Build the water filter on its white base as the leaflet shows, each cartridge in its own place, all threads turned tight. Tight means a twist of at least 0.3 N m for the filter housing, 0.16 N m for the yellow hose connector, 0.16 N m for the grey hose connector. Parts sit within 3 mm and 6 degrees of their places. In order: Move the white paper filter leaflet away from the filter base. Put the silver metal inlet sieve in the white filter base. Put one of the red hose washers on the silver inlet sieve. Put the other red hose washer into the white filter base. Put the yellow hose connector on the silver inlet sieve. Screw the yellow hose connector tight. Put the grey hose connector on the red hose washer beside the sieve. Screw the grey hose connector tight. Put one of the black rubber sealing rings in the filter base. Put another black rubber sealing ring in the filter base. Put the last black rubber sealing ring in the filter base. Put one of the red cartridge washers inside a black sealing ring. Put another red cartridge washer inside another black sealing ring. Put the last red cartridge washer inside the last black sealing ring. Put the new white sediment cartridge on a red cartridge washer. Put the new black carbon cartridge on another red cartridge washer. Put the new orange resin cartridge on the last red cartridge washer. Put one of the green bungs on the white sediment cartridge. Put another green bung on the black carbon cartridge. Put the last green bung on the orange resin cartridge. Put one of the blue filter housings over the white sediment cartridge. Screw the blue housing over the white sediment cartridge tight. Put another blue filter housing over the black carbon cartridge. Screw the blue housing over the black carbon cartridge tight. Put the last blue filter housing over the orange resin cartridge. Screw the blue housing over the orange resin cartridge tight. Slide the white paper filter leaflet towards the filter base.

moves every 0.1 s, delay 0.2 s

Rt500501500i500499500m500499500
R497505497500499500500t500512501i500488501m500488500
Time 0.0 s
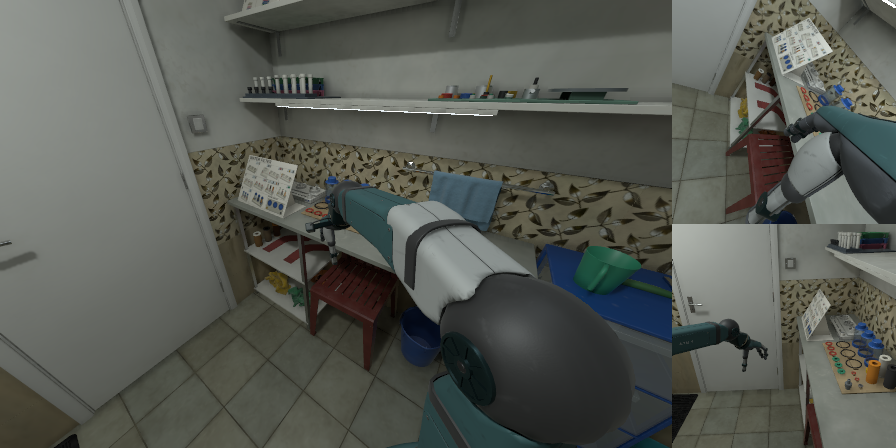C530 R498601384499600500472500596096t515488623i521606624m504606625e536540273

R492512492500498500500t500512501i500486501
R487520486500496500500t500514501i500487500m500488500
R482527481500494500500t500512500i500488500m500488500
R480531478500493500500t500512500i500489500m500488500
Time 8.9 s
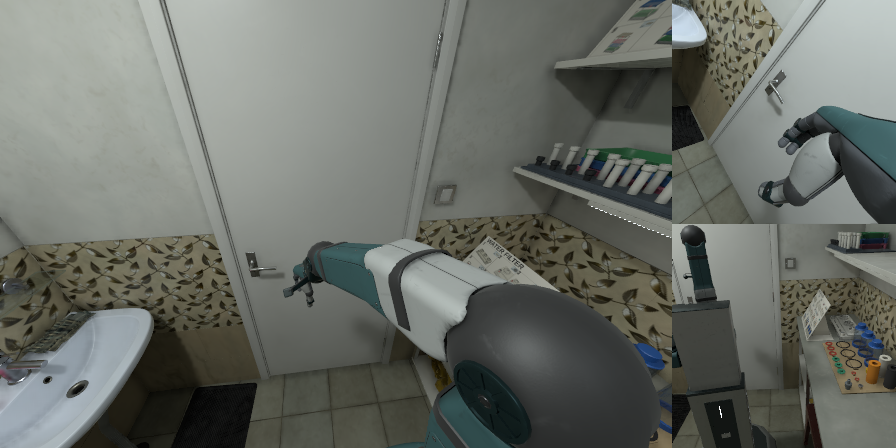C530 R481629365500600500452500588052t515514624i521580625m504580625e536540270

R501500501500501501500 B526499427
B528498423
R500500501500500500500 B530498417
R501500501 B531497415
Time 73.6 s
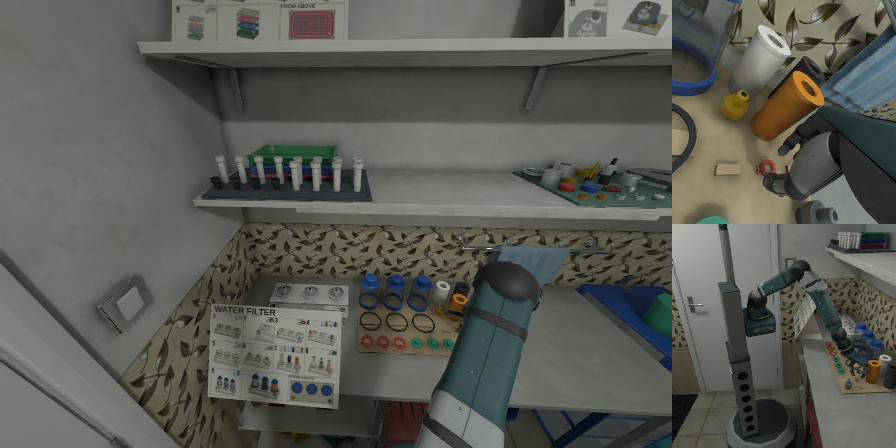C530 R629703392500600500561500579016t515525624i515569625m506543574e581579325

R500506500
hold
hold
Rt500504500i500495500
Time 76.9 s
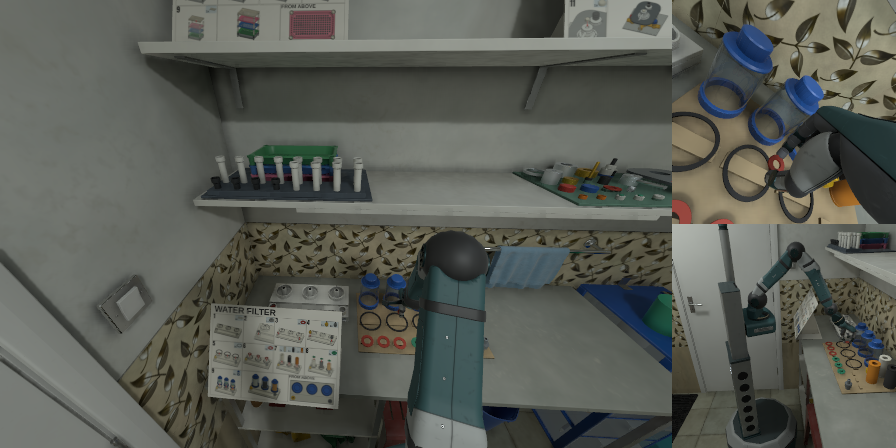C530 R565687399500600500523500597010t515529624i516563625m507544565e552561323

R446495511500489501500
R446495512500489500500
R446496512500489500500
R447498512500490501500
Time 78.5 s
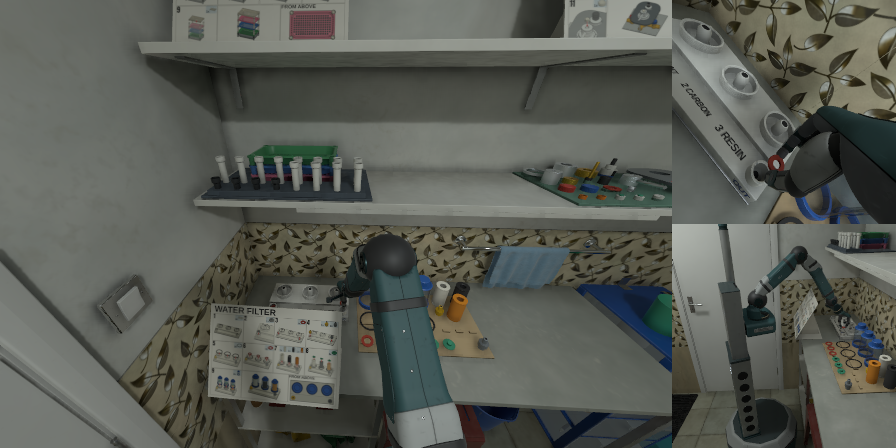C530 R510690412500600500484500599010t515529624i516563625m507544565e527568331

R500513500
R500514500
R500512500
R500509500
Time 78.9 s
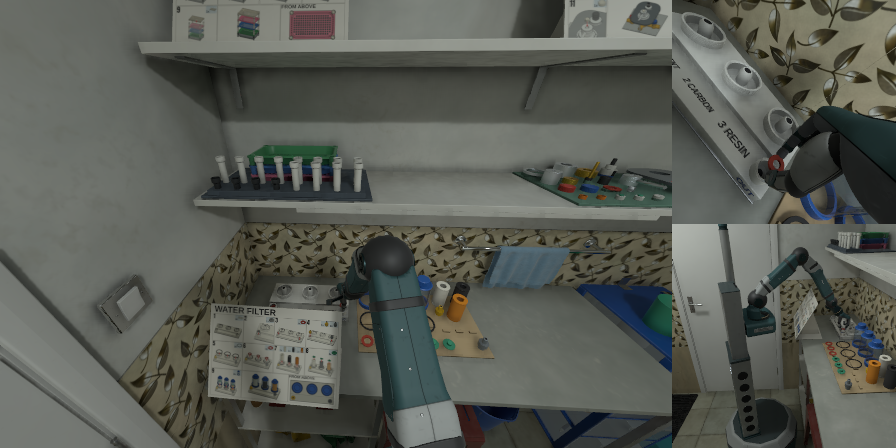C530 R510694411500600500484500599010t515529624i516563625m507544565e527570332

R500506500t500505499i500496499m500501499
R500503500t500502500i500499500m500500499
R500501500t500499500i500501500m500499500
Rt500497500i500503500m500499501
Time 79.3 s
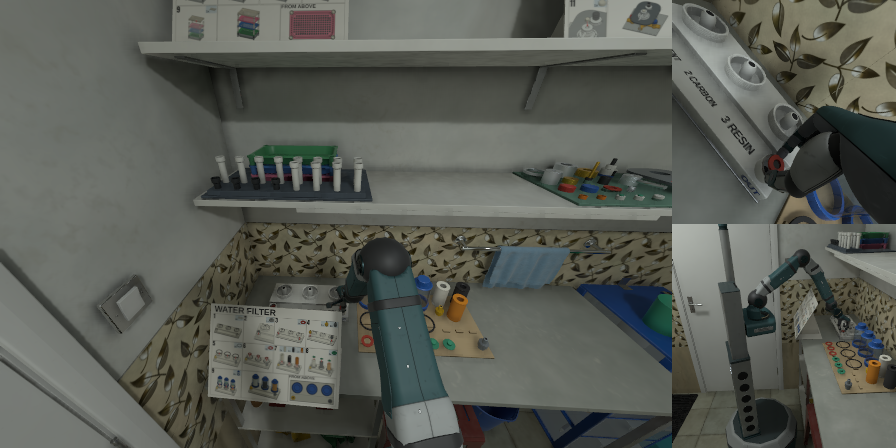C530 R510697412500600500484500599010t515529624i516563625m507544565e527572334

Rt500496500i500503500
hold
Rt500499500i500503500m500500502
Rm500500506
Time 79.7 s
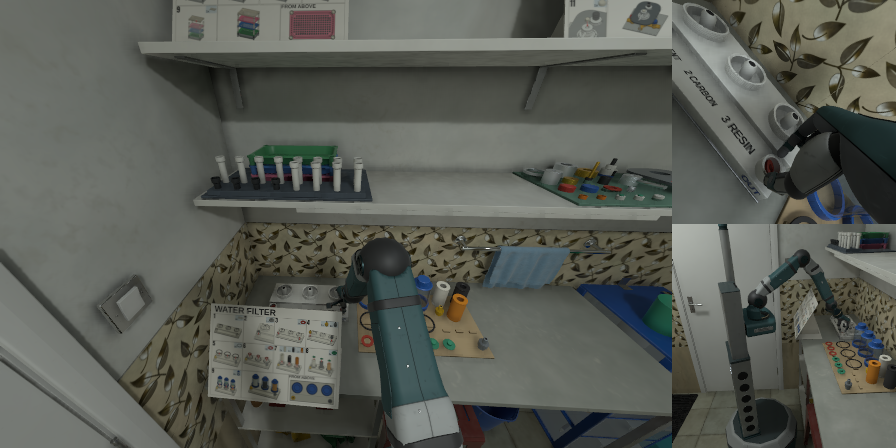C530 R510697412500600500484500599014t515525624i515566625m507543565e527572334

Rm500500506
Rm500500503
Rm500500502
Rm500500502
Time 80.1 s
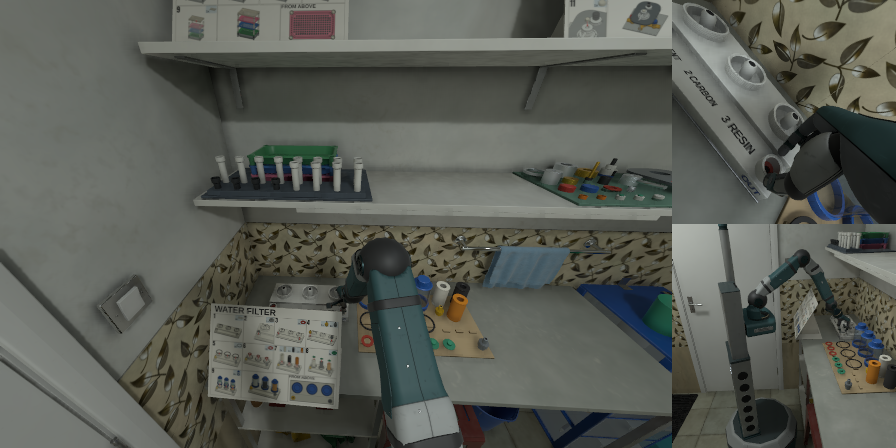C530 R510697412500600500484500599016t515525624i515569625m507543571e527572334

hold
R500498500m500501502
R501489500
R503480499
R509477497500501500500
R517478496501503500500t500498500i500502500
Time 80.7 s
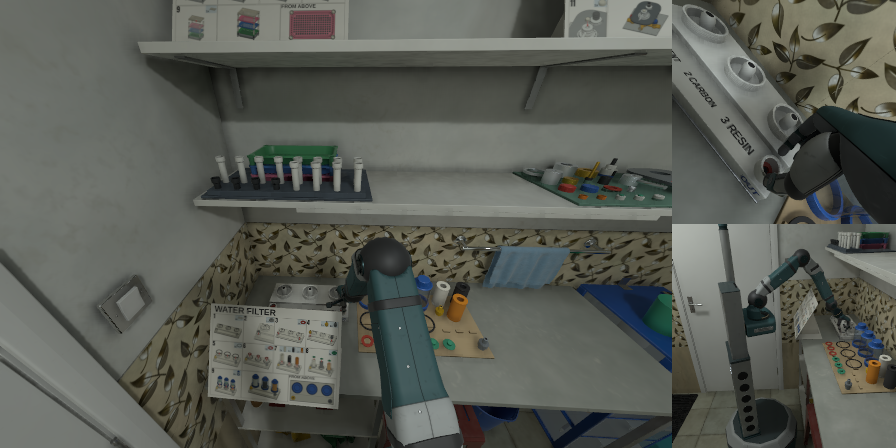C530 R510696412500600500484500599017t515525624i515569625m507544574e527571333

R529481494501504499500
R539485491502505499500
R545488490502506498500
R549489490502506497500
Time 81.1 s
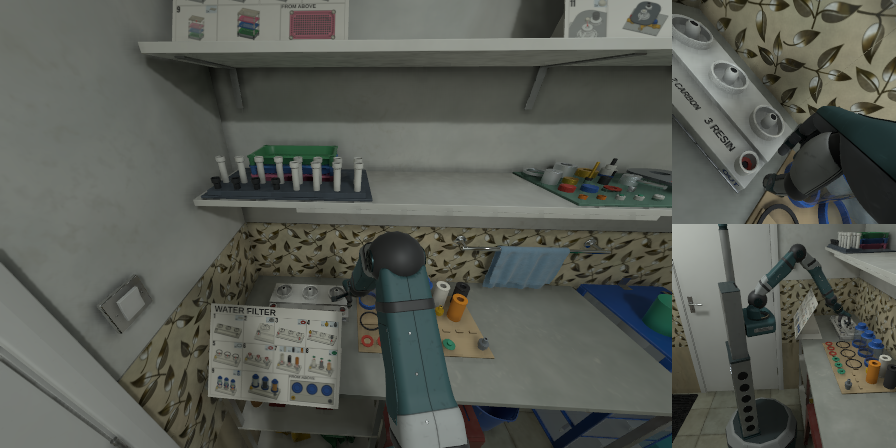C530 R518686410501600501488499599019t515523624i516570625m507544574e531564327

R551491491502506496500
R551492493502505496500
R552493495502505495500
R553494496502505495500
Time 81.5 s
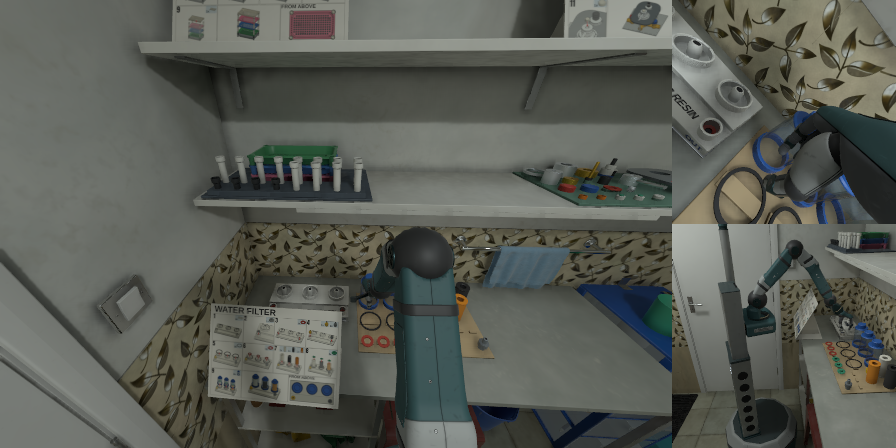C530 R538681406505600505497495600019t515523624i516571625m507544574e539559322

R552495497502505495500
R552495497502505494500
R553496498502504494500
R553496499501504494500
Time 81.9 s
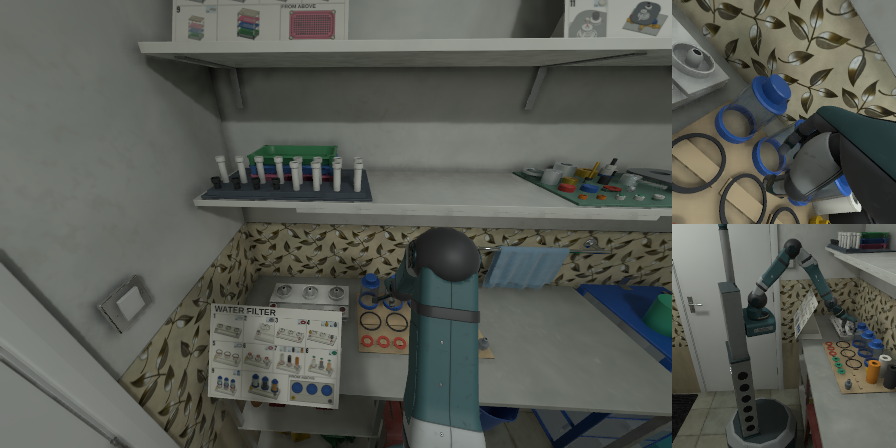C530 R560679404512599507504492600019t515523624i516571625m507544574e547558320

R553497499501505494500
R553497500501505494500
R552499502501505495500
R551502504501504495500
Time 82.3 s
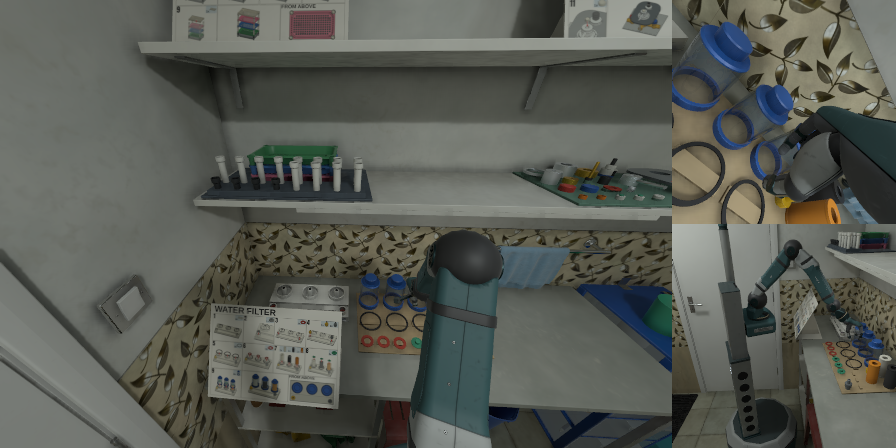C530 R582677404521597508510489599019t515523624i516571625m507544574e555559319

R548506509501504495500
R543510513501503496500
R533515513501502497500
R523519511501502498500
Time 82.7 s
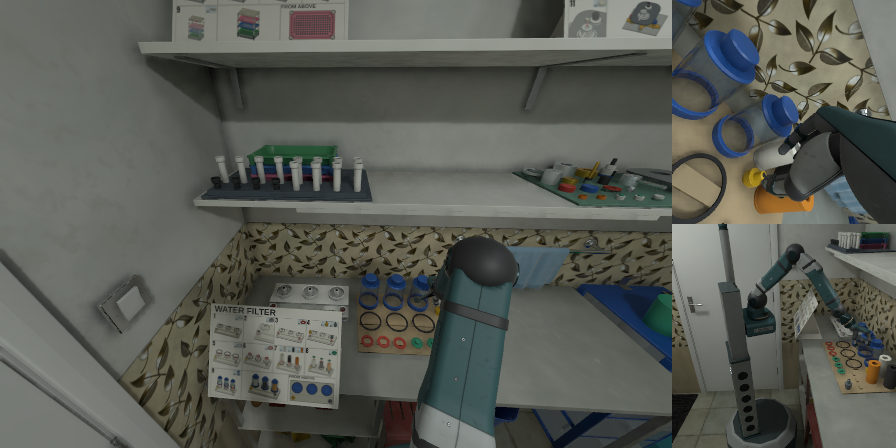C530 R604678407528596508515487598019t515523624i516571625m507544574e563564321

R512519507
R505515503
R502508500
hold
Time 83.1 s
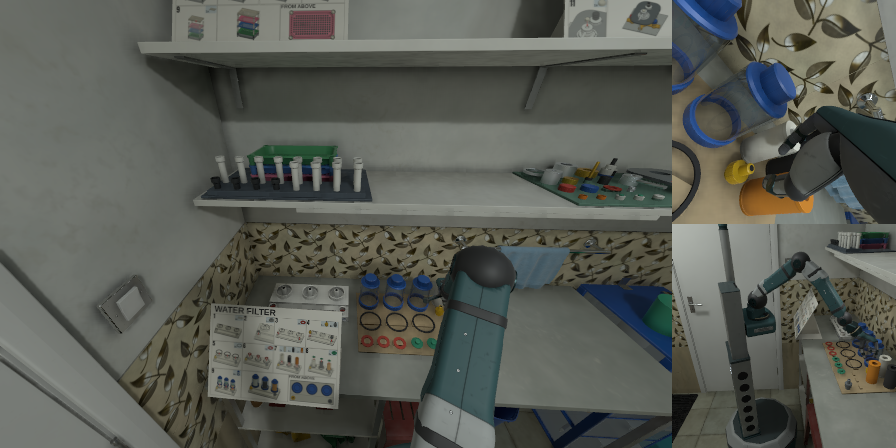C530 R614685412531595508518486597019t515523624i516571625m507544574e569572327

R500500500
hold
R500502500
R500512500
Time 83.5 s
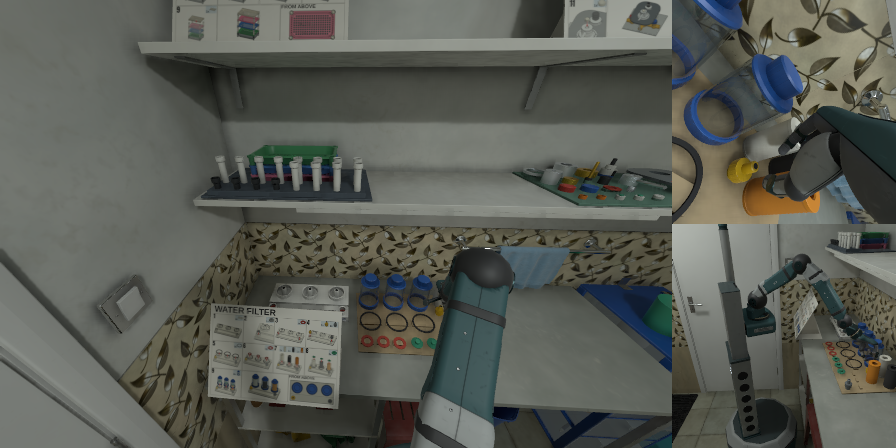C530 R615687412531595508518486597019t515523624i516571625m507544574e570574328

R500521500
R500524501
R500521500
R499516499
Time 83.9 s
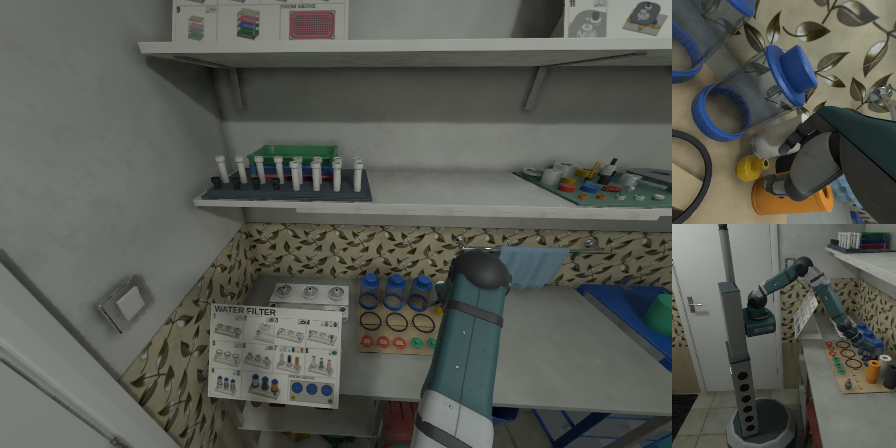C530 R615693412531595508518486597019t515523624i516571625m507544574e571577330

R499511500
R500505501
hold
hold
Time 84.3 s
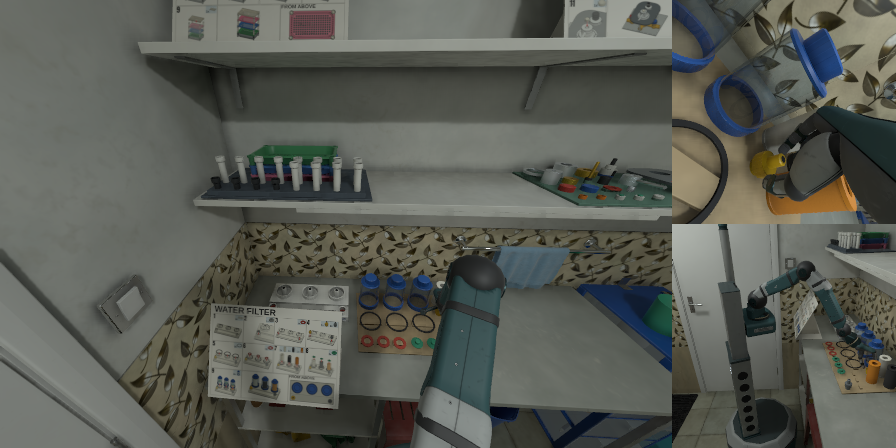C530 R615700412531595508518486597019t515523624i516571625m507544574e572582333

Rt500505500i499496500
hold
Rt500505500i500496500
Rt500504500i500495500
Rt500504500i500495500
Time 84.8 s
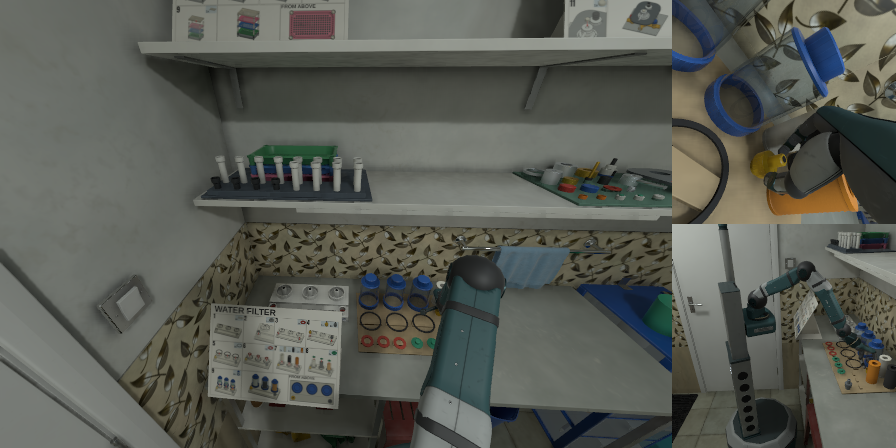C530 R615700412531595508518486597014t515527624i515568625m507544574e572582333

Rt500504500i500495500
Rt500504500i501495500
Rt500504500i501495500
Rt500504500
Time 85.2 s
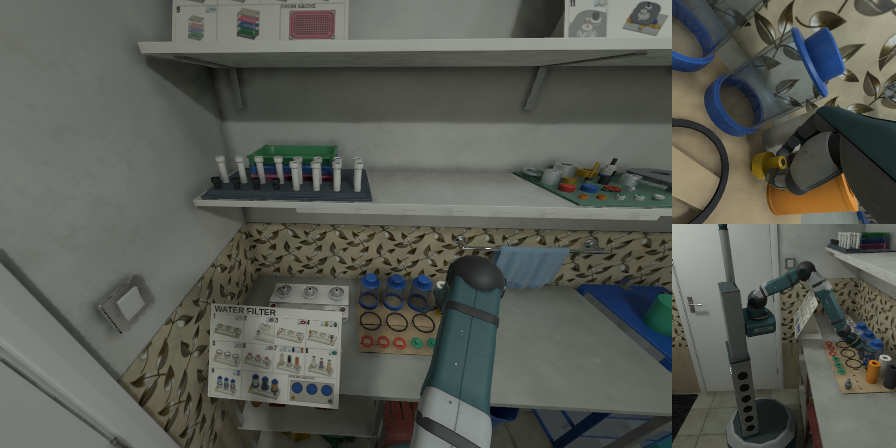C530 R615700412531595508518486597006t515532624i515562625m507544574e572582333

Rt500503499i500496499
Rt501506498i501493497m500500497
Rt501507497i501492497
Rt501509498i501492498m500500497
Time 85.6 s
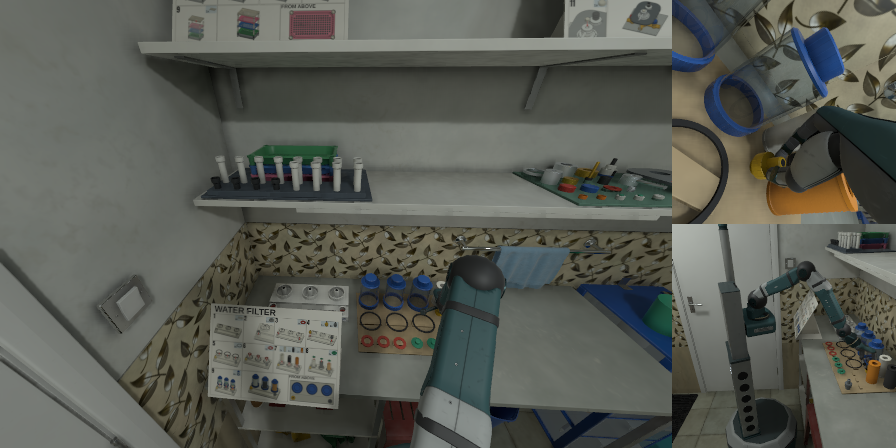C530 R615700412531595508518486597004t515533625i516560626m507544574e572582333

Rm500500497
Rm500500497
Rm500500497
hold
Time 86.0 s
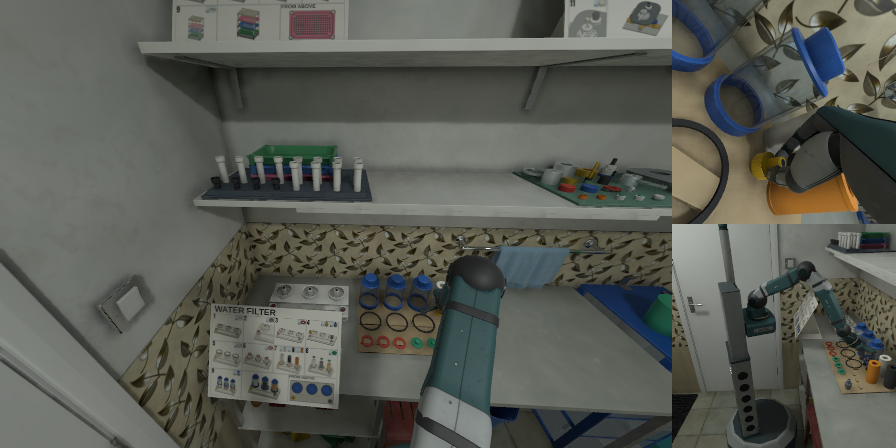C530 R615700412531595508518486597003t515534624i516560626m507544570e572582333

R500499500m500500497
R499491499
R498482498m500500497
R492476494500499500500
R483474489500498500500m500501497
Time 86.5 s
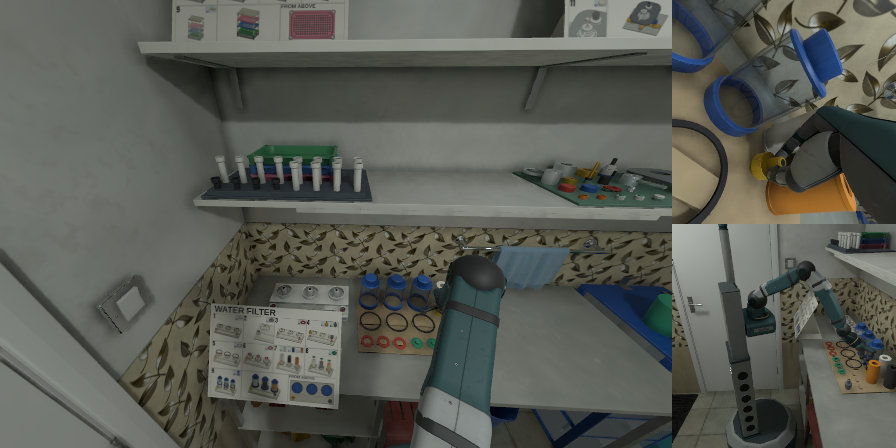C530 R615698412531595508518486597003t515534625i516560626m507544566e572581332

R472474485500497500500
R462477483499495500500
R455482485499493500500
R450486490499492500500
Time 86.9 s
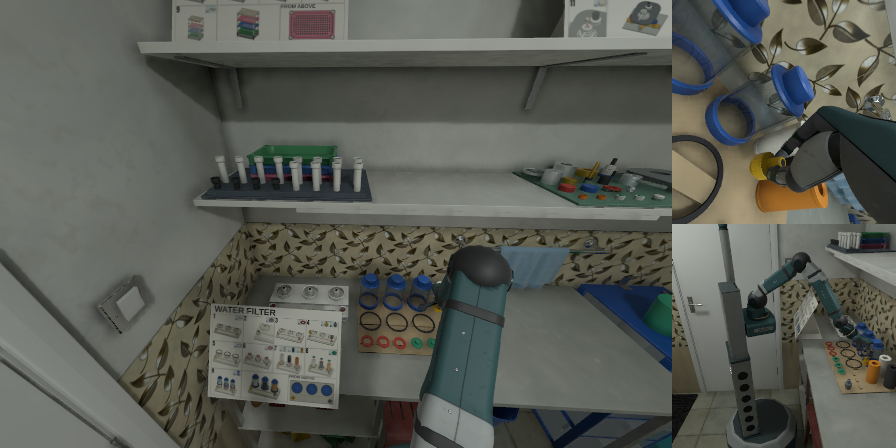C530 R608687407531595510515485598004t515534625i516560626m507545563e567570326

R448489497498491501500
R447492502498490501500
R446494505498489500500
R445495508498489500500
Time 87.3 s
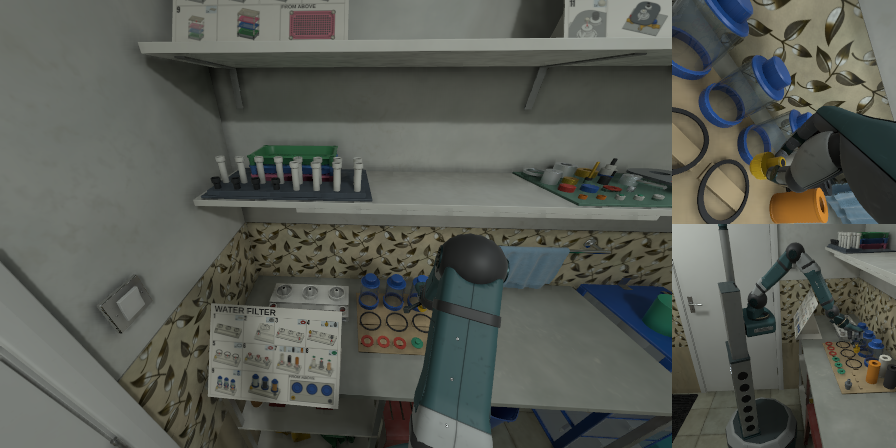C530 R587680403530595512503487599004t515534625i516560626m507545562e557561321

R445496509499489501500
R445497510499489501500
R445497510498488500500
R445497509498488500500
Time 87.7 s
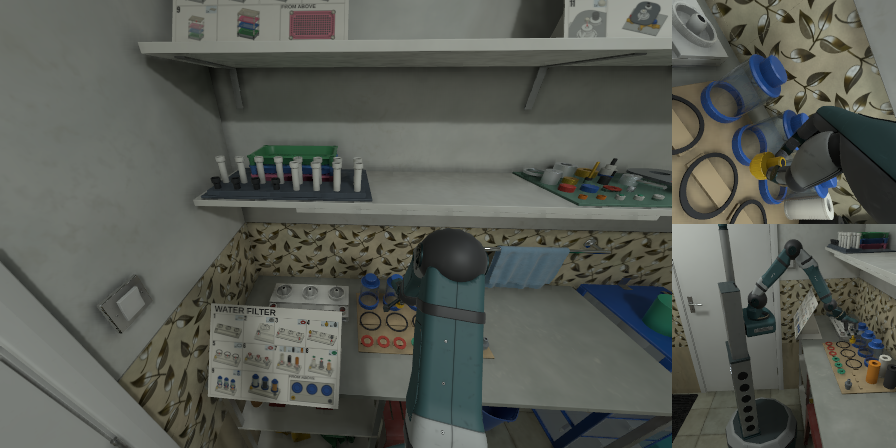C530 R565678406528595515487489598004t515534625i516560626m507545562e548558320

R445497509499489500500
R445497508499489500500
R445498508499489500500
R445498508499489500500
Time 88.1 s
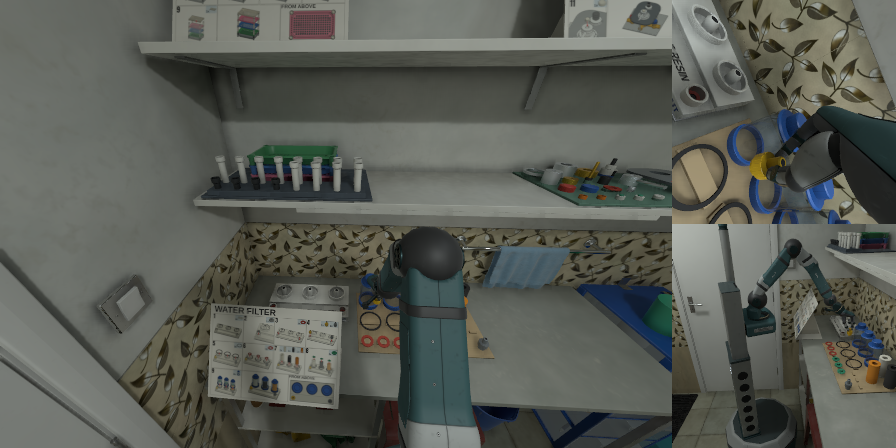C530 R542677409526595517470491595004t515534625i516560626m507545562e539558321

R445498507499490500500
R445499506499490500500
R445499506499490500500
R444499506499490500500
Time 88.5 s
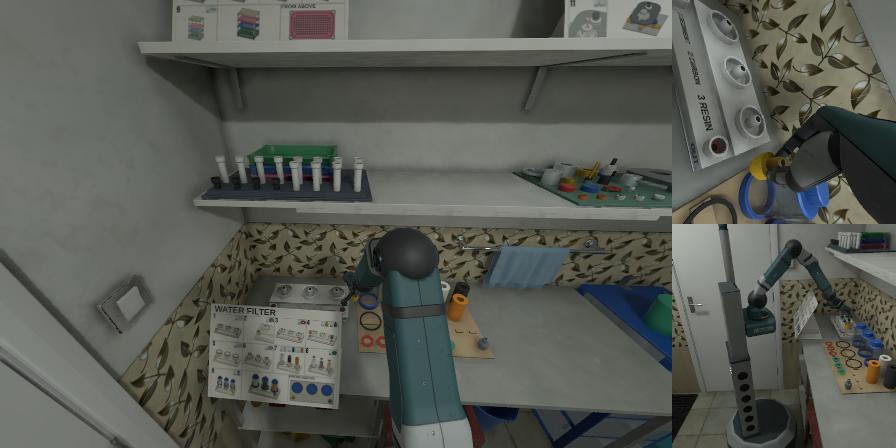C530 R519676413523595519455493589004t515534625i516560626m507545562e530560322

R445500506499490500500
R445500505500490500500
R445500505500491500500
R445500504499491500500
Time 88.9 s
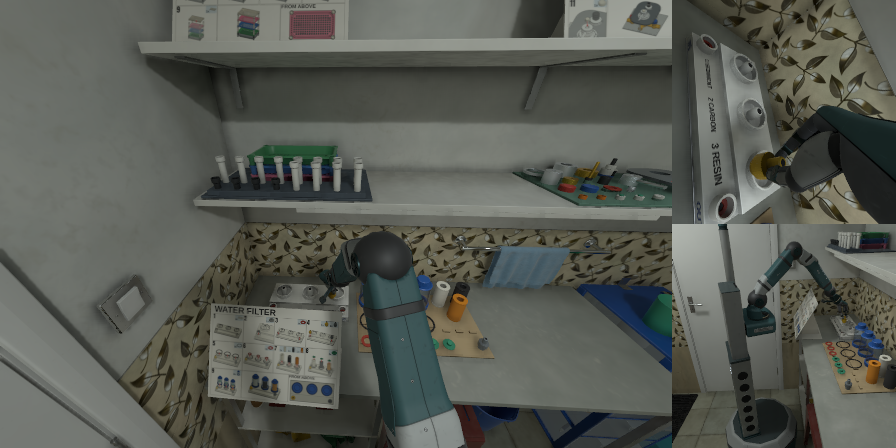C530 R496676416521596521442495581004t515534625i516560626m507545562e522563324

R445500503499491500500
R445501502500491500500
R446501499500491500500
R446501497500492500500
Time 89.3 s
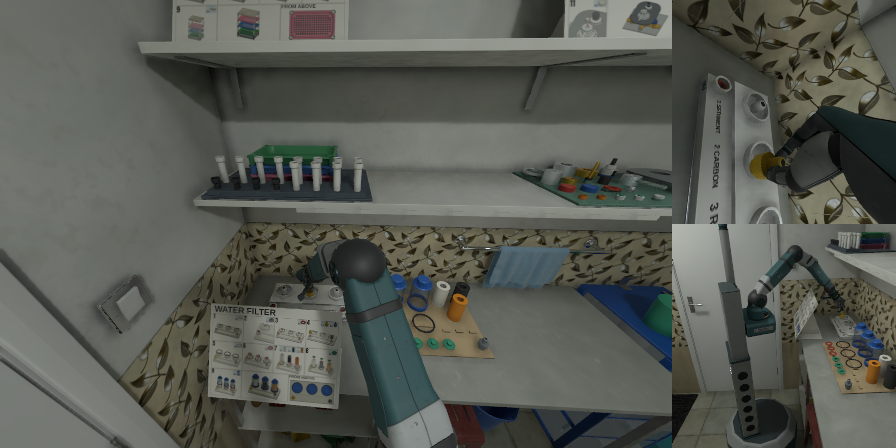C530 R472676418519596522431497572004t515534625i516560626m507545562e512568326

R447503495500492500500
R449505494501492500500
R457508493501494501500
R467512494501495501500
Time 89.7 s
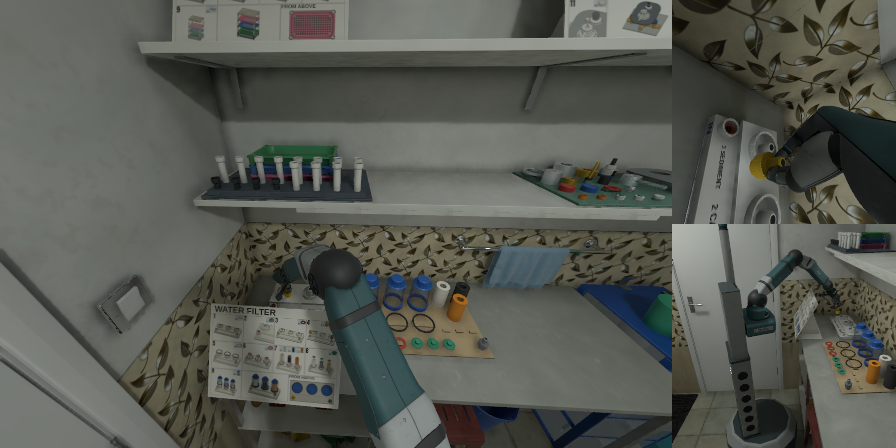C530 R450677417516596524422498563004t515534625i516560626m507545562e502575328

R479514496
R489514497
R495509498500499500500
hold
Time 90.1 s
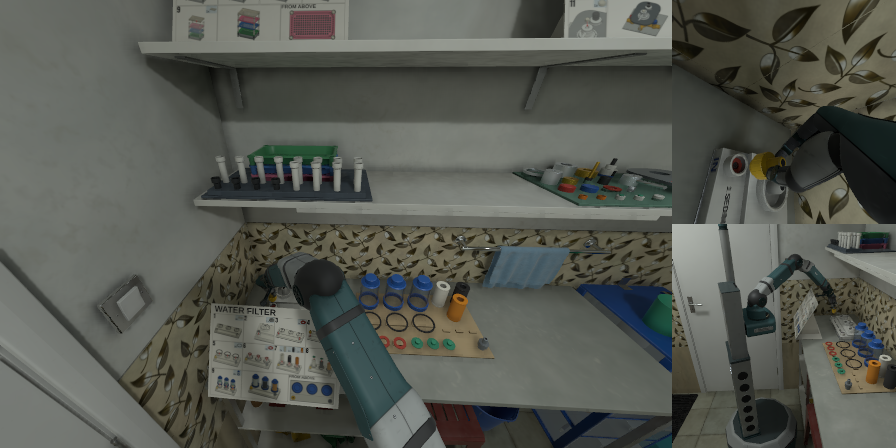C530 R435682415514596526418497557004t515534625i516560626m507545562e495582328

hold
hold
R501506499
R501512499
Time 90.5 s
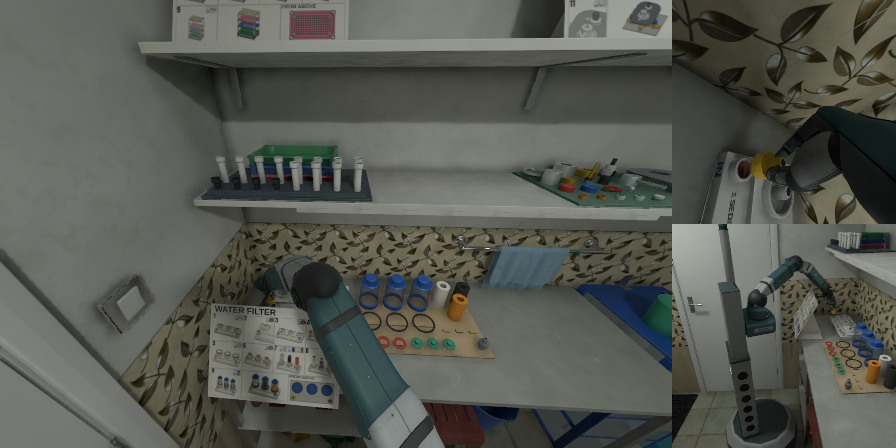C530 R434684415514595526417497556004t515534625i516560626m507545562e494583329

R501514500
R500511500
R500508500
R500506500
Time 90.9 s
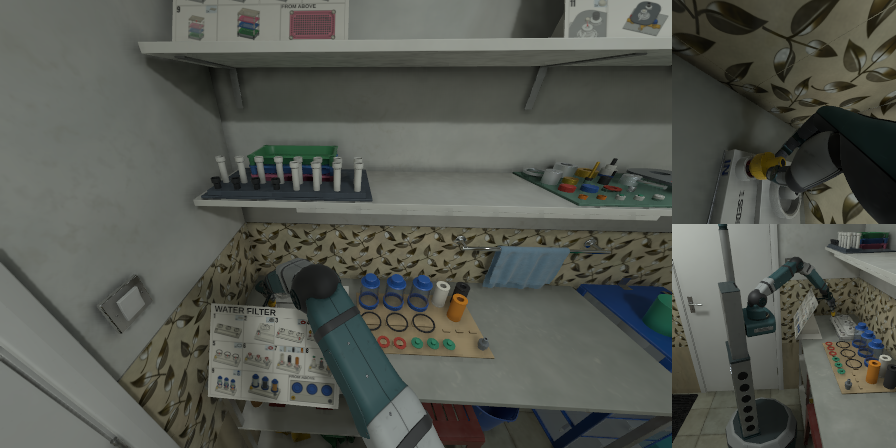C530 R434689415514596526417497556004t515534625i516560626m507545562e494586330

hold
hold
hold
hold
